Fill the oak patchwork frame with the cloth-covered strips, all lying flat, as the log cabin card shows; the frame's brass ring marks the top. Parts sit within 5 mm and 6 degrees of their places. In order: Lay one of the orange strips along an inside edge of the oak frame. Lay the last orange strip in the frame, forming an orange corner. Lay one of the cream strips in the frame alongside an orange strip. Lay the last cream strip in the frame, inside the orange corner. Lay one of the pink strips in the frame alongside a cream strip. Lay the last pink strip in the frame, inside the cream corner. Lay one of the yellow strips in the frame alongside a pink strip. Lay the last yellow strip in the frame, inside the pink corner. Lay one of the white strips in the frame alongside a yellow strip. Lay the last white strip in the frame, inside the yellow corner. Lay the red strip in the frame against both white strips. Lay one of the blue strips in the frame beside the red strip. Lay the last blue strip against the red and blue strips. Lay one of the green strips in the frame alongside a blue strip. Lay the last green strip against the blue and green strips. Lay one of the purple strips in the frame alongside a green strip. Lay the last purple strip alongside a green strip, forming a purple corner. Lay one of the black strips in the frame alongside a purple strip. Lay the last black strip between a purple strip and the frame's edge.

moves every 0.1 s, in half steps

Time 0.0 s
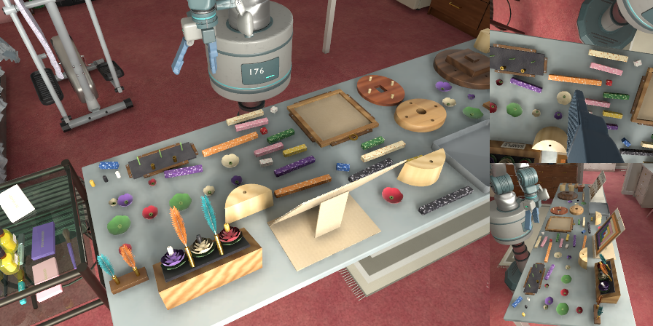C546 R472642484500600501596499528090e493511554

R503502504500500500460
R508508501500512500460
R516518499498530500460
R524530496498546500460
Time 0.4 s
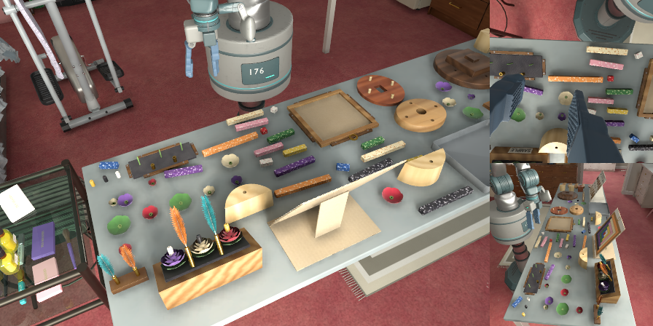C546 R474645483500600500599500514050e493511553

R530536495498556500469
R533540492498560500500
R533540494498562498500
R533540494500562498500
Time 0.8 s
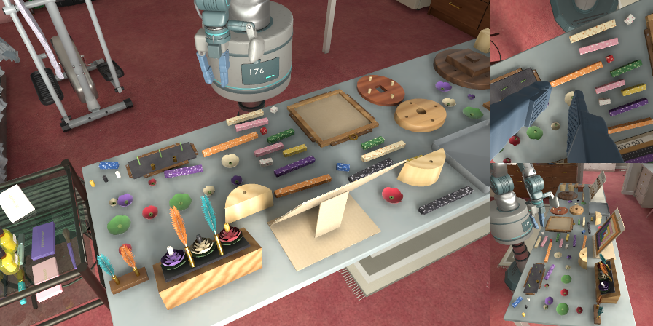C546 R480653481500600500596500471027e494514546

R531540494500562500500
R533540492498562500500
R533540492498562500500
R531540494498562498500
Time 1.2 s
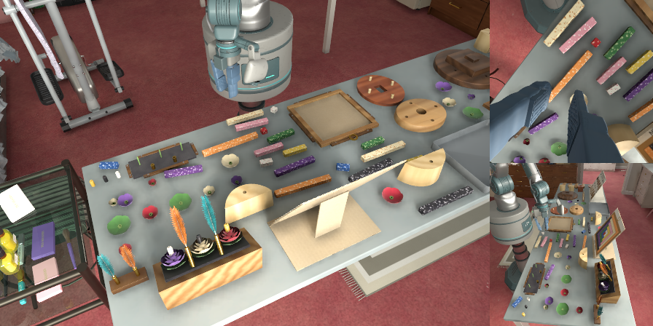C546 R486662479500600500573501432027e495517538

R531540494500562498500
R528534495500552500500
R522524496498538500500
R512512500498522500500
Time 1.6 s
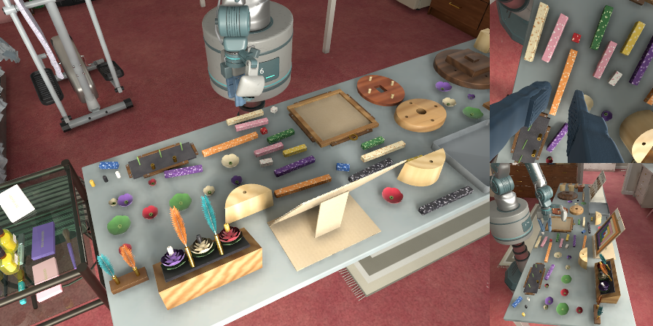C546 R491668478500600500546500411027e497521531

R505506503
hold
hold
R503500504500500500500
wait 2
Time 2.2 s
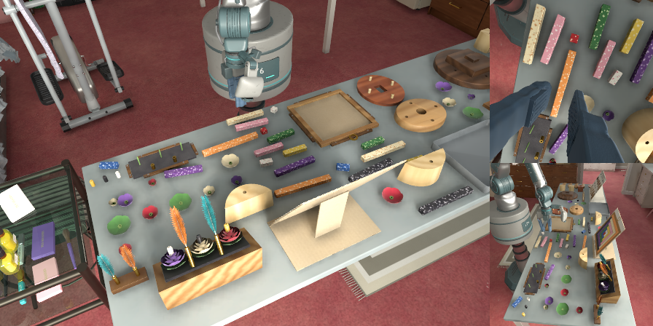C546 R491668478500600500544500410027e497521530

R505500505
hold
hold
hold
R501502504
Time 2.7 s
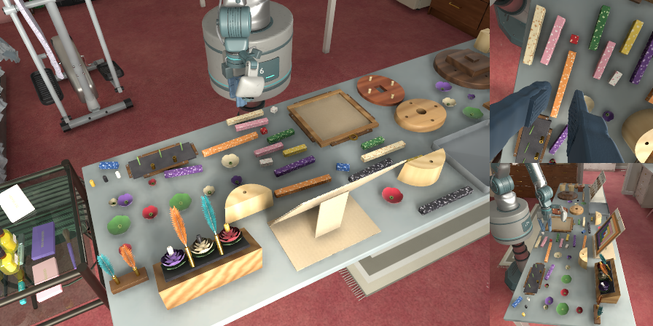C546 R492668478500600500544500410027e497521531

R501514504e491530475
R503530504e491546475
R503544504e491560473
R502552502e490564467
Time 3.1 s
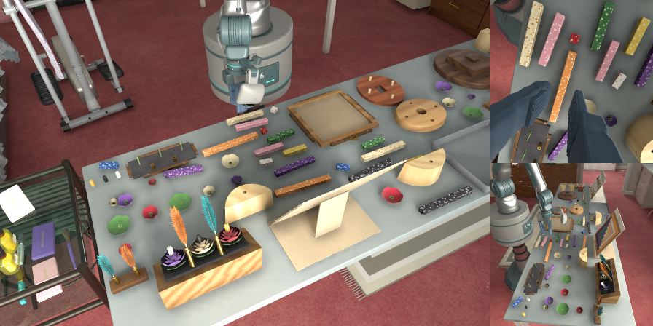C546 R492675478500600500544500410027e497526530

R500552502e490564467
R500546502e491560473
R503542504e492558477
R503544504e491560475
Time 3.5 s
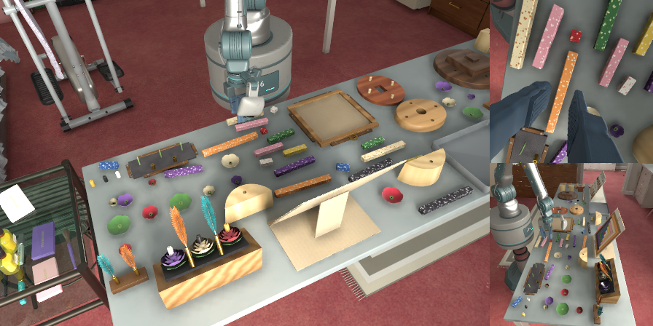C546 R492685478500600500544500410027e497536529

R503544504e491560475
R502542502e492558477
R503532504e493552485
R501518504e493538485
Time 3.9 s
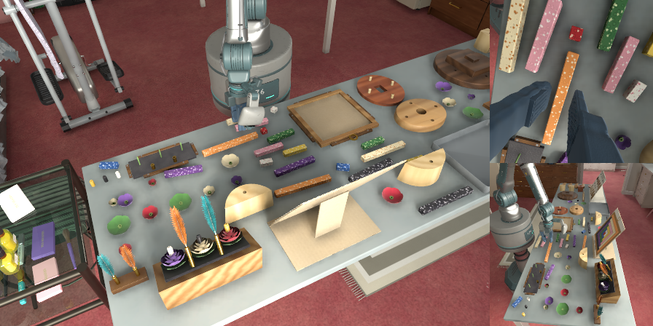C546 R492693479500600500544500410027e497545530

R501504504
hold
hold
hold
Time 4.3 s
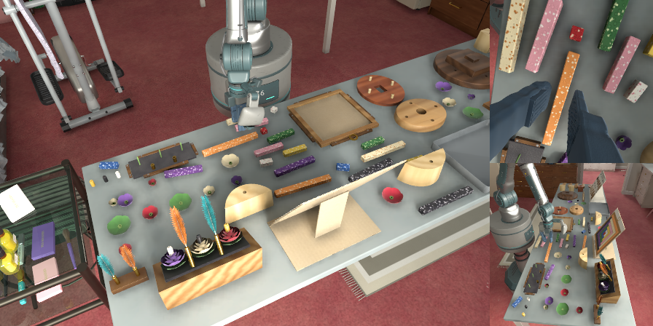C546 R492693479500600500544500410027e497546531

R500530500
R496556501
R496570501
R496562503
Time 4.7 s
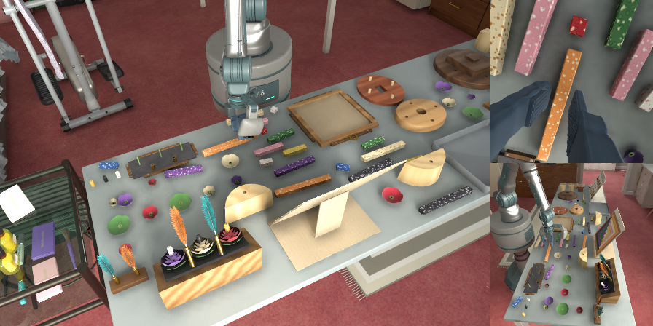C546 R491704478500600501544501410027e496551523

R499550504
R501534504498500500485
R502518502
hold
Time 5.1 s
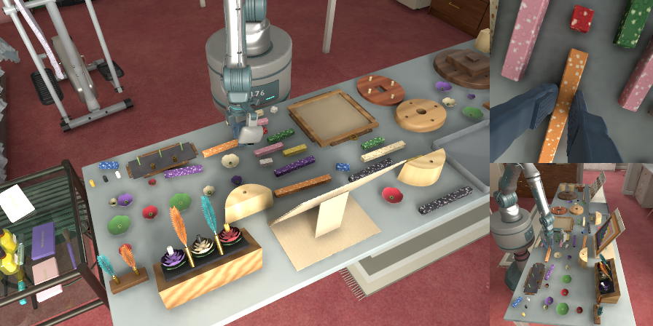C546 R490710478500600500544500410019e495556516

hold
R503496504
R503470506
R507438507500496500500
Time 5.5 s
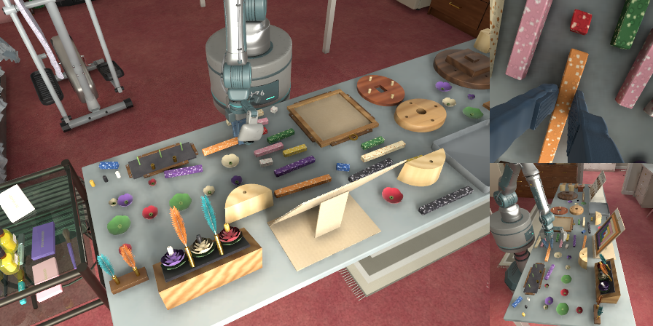C546 R491706478500600500545500410018e496554518

R518410511500488500500
R532402519500478500500
R550418529500462502500
R568444540502448502500
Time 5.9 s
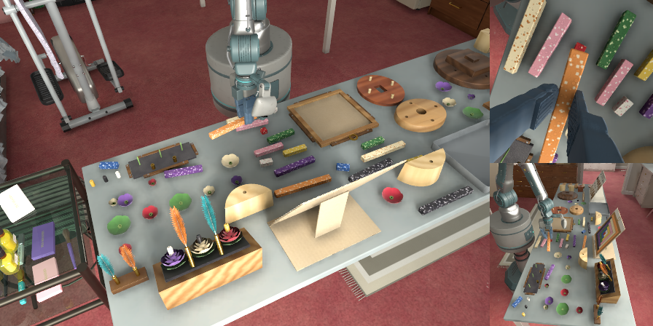C546 R496689482500600499558499419018e500543536

R582474546502440500500
R586496549502436500500
R589510551502434498500
R589516553502434498500
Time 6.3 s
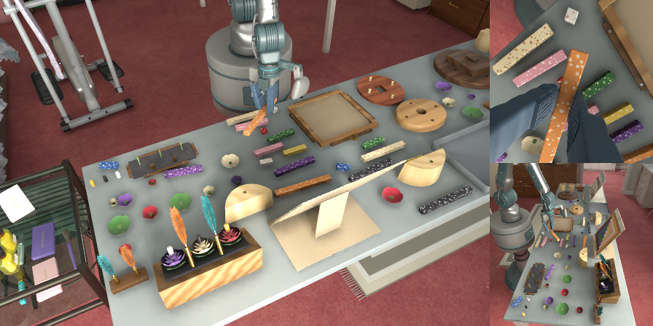C546 R515687493499600500591500458018e507539544

R589524553502434498500
R589534553500432500500
R591542552500432500500
R589544553502434500500
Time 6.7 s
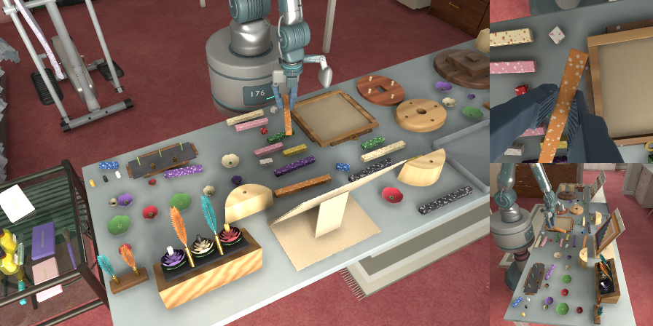C546 R531692502499600499600501499018e518541543

R584540550502438498500
R575536545502444498500
R557528536500458498500
R539522525500472500500
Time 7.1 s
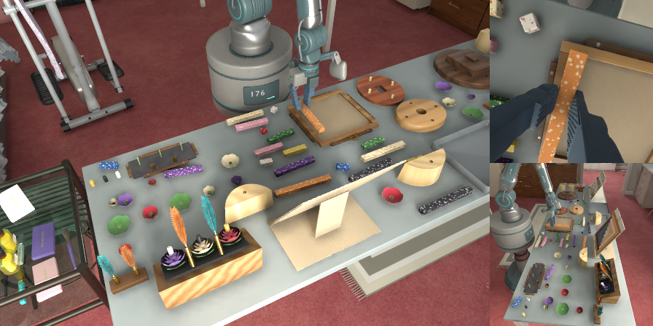C546 R546699511500600499592500539018e529545541

hold
R507506507502496500500
hold
hold
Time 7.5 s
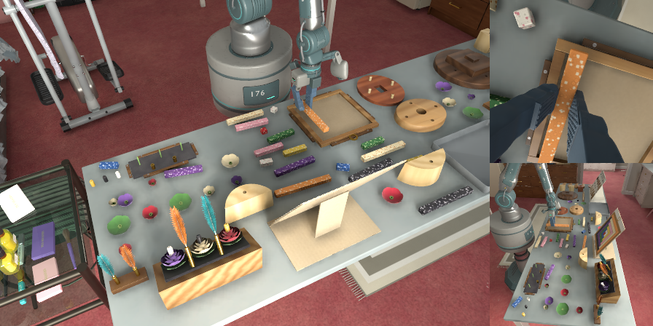C546 R547700512500600500590500543018e531546540

R502514502
R500526500
R500530500503500504500
R502528502507500505500
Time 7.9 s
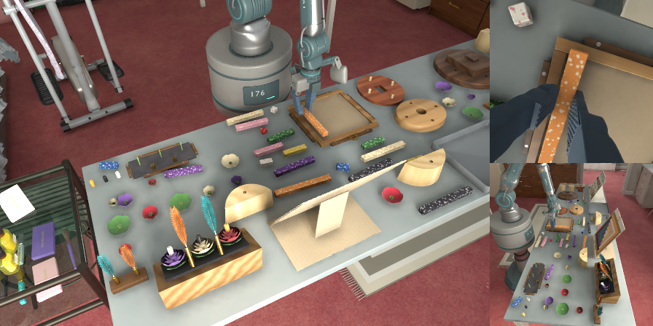C546 R547704511500600501590500543018e533548536

R504518497
R505510493
R507502493
R507502493
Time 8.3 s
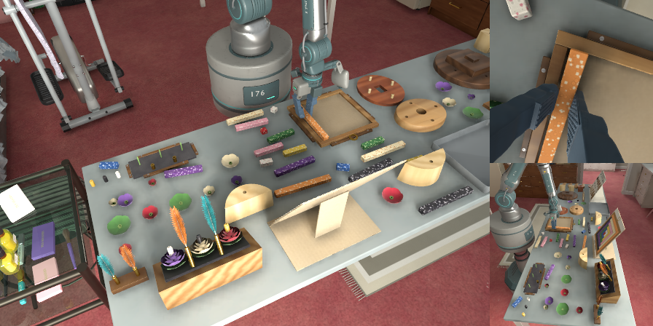C546 R548707510498600504590500543018e535551533

R504504497498500500500
R502506500496500499500
R502508500493500497500
R500508498
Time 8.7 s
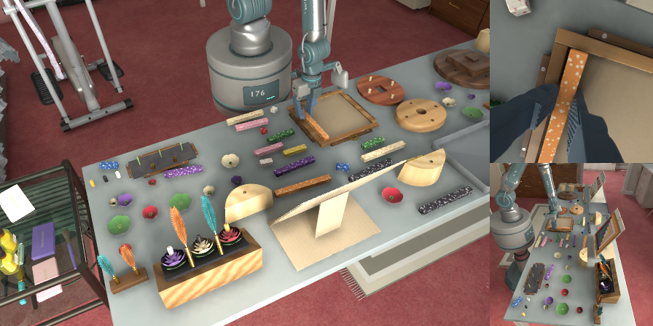C546 R548708509500600501590500543018e535551533

R498506498496502499500
R500504498498502500500
hold
R502502500
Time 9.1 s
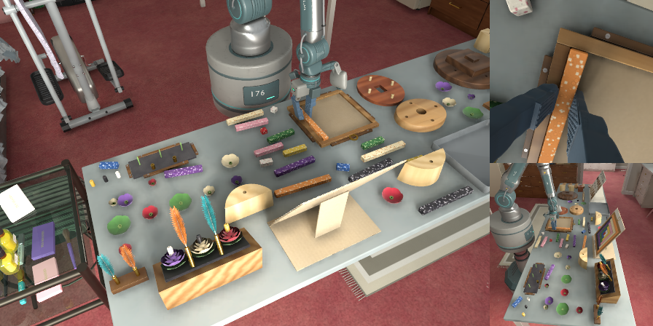C546 R547708509500600501590500543018e535552532

hold
hold
R503502504
hold
hold
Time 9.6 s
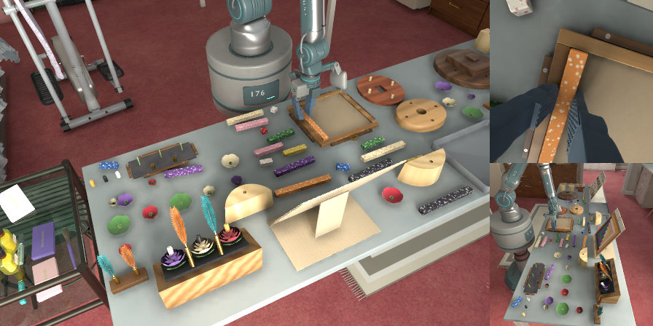C546 R547708509500600501590500543018e535552532

hold
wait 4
R503502504500500500510
R503502504500500500505
R501502504
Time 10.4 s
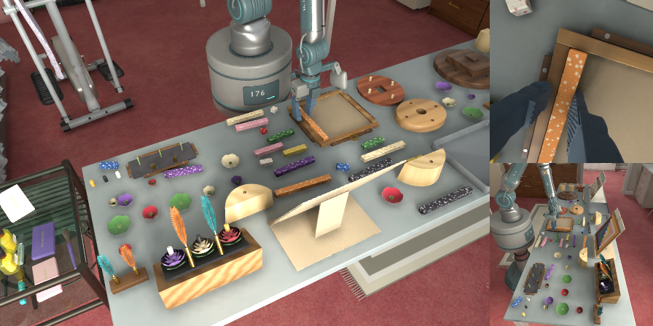C546 R547708509500600501590499543027e535552532

hold
hold
R504500501
R506496501
